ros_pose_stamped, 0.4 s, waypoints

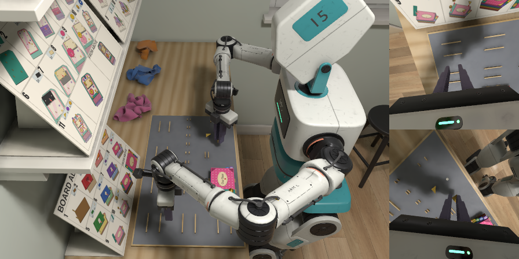R 331 -119 860, 0 -1 -100, -71 70 0, 14. L 508 246 884, 0 0 -100, 1 -100 0, 27. Base. Camera 417 828 1863, 1 -70 -71, -100 -2 1
right_pose: {position: {x: 0.3309, y: -0.1188, z: 0.8597}, orientation: {x: 0.384, y: -0.923, z: 0.004, w: 0.002}}
right_gripper: {position: 0.0138}
left_pose: {position: {x: 0.5075, y: 0.2461, z: 0.8841}, orientation: {x: 1.000, y: 0.004, z: 0.000, w: 0.001}}
left_gripper: {position: 0.0269}
base: {forward: 0.0000, left: 0.0000, turn_left: 0.000}

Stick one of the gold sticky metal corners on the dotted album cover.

right_pose: {position: {x: 0.3506, y: -0.0185, z: 0.8667}, orientation: {x: 0.384, y: -0.923, z: 0.002, w: 0.000}}
right_gripper: {position: 0.0078}
left_pose: {position: {x: 0.5074, y: 0.2461, z: 0.8843}, orientation: {x: 1.000, y: 0.004, z: 0.000, w: 0.002}}
base: {forward: -0.0001, left: 0.0000, turn_left: 0.000}
